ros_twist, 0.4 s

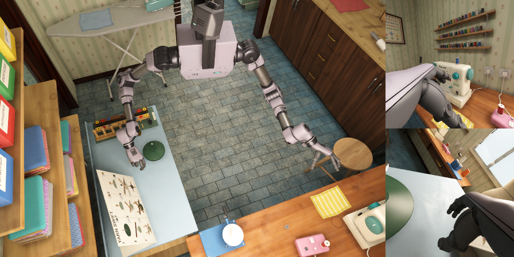R 356 -446 66, 22 -11 -97, 77 63 11, 58, tips 15 10 124, 24 83 125, 5 83 125, -11 40 66, -27 37 60. L 589 559 294, 70 5 -71, -29 -89 -35, 96, tips 15 12 123, 26 -105 124, 5 -106 125, -16 -106 122, -40 -102 103. Base. Camera 1098 -164 1573, -54 4 -84, 10 100 -1

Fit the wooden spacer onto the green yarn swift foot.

right_twist: {linear: {x: -0.049, y: -0.046, z: -0.005}, angular: {x: -0.26, y: -0.03, z: 0.66}}
right_gripper: {position: 0.058}
right_thumb: {thumb_x: 0.000, thumb_y: 0.000, thumb_z: 0.000}
right_index: {index_x: 0.000, index_y: 0.000, index_z: 0.000}
right_middle: {middle_x: 0.000, middle_y: 0.000, middle_z: 0.000}
right_ring: {ring_x: 0.000, ring_y: 0.000, ring_z: 0.000}
right_little: {little_x: 0.000, little_y: 0.000, little_z: 0.000}
left_twist: {linear: {x: 0.000, y: 0.000, z: 0.000}, angular: {x: 0.00, y: 0.00, z: 0.00}}
left_gripper: {position: 0.096}
left_thumb: {thumb_x: 0.000, thumb_y: 0.000, thumb_z: 0.000}
left_index: {index_x: 0.000, index_y: 0.000, index_z: 0.000}
left_middle: {middle_x: 0.000, middle_y: 0.000, middle_z: 0.000}
left_ring: {ring_x: 0.000, ring_y: 0.000, ring_z: 0.000}
left_little: {little_x: 0.000, little_y: 0.000, little_z: 0.000}
cmd_vel: {linear: {x: 0.000, y: 0.000}, angular: {z: 0.000}}
